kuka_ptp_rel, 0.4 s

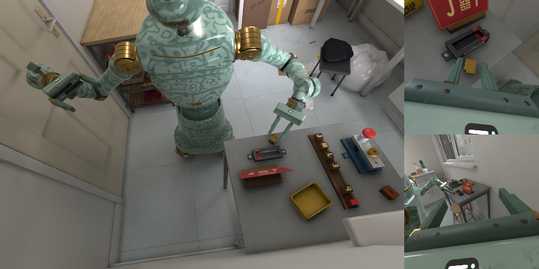R joints 5 47 68 129 -72 96 -60, 358 -344 299, 49 87 -7, 87 -49 6, 110. L joints -11 46 37 135 -118 83 -54, 435 329 42, 55 -54 -64, -69 -72 0, 37. Torso joints 145. Base. Camera 808 66 732, -51 -5 -86, 6 99 -9

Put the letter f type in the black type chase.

L: PTP_REL {A1 -0.78, A2 -1.67, A3 -2.57, A4 -1.42, A5 -1.06, A6 -2.23, A7 -2.06}
